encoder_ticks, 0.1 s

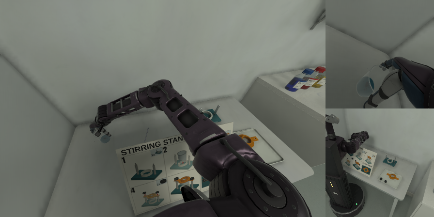R joints 87 10 -114 75 -109 33 -145, 564 91 68, 0 0 -100, 70 71 0, 81, tips 13 -11 103, 20 89 104, 5 90 105, -8 34 56, -18 33 50. Torso joints 618. Base. Head -30 46. Camera 121 -42 590, 60 -35 -72, -50 -87 0
3037,2163,755,2905,809,2418,397,81,13,-11,103,20,89,104,5,90,105,-8,34,56,-18,33,50,618,0,0,2048,1706,2571

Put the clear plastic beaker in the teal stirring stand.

3037,2163,755,2904,810,2418,396,81,13,-6,104,20,81,105,5,85,105,-8,34,56,-18,33,50,618,0,0,2048,1706,2571
